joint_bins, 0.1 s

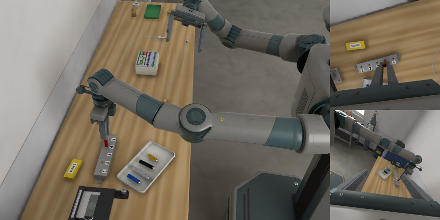R joints 65 40 -24 98 118 -86 126, 594 -154 319, -1 92 -39, 93 15 33, 128. L joints 89 9 -69 32 -109 96 -161, 845 189 91, 7 -1 -100, -2 -100 1, 13. Torso joints 581. Camera 476 1002 1007, 12 -73 -67, -98 -18 1

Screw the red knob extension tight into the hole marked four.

128 128 128 128 128 128 128 255 128 128 128 128 128 128 128 20 128
